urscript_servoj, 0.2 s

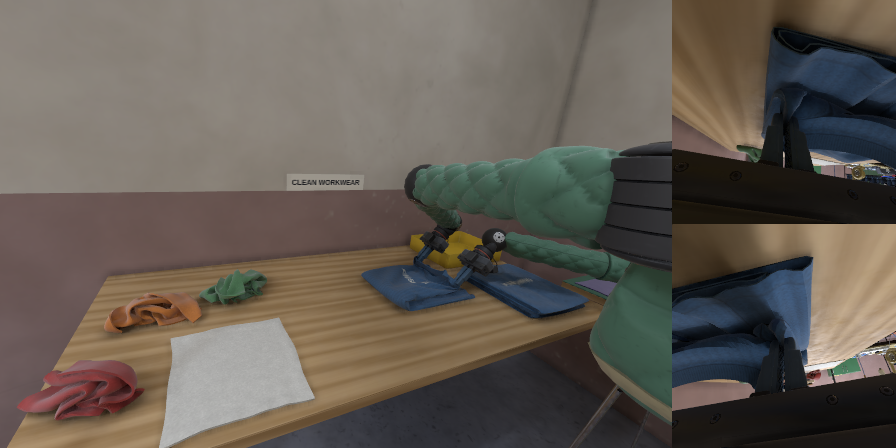R joints 33 48 -49 113 86 -63 133, 655 -122 58, 0 71 -71, -100 -1 0, 4. L joints 85 -8 -117 54 82 -103 -27, 862 -115 59, 0 67 -74, -100 0 0, 4. Torso joints 735. Base. Camera -50 702 531, 87 -40 -28, -40 -91 7
servoj([0.5809, 0.8379, -0.8630, 1.9711, 1.5089, -1.0962, 2.3177]) # right
rq_move(246) # right
servoj([1.4801, -0.1390, -2.0361, 0.9477, 1.4245, -1.7979, -0.4676]) # left
rq_move(245) # left
set_torso([0.735])
set_base([0.000, 0.000, 0.0000])

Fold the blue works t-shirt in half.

servoj([0.5689, 0.8620, -0.8586, 1.9623, 1.5187, -1.0974, 2.2887]) # right
rq_move(255) # right
servoj([1.4696, -0.1711, -2.0436, 0.9039, 1.4383, -1.7680, -0.4714]) # left
rq_move(255) # left
set_torso([0.733])
set_base([0.000, 0.000, -0.0002])
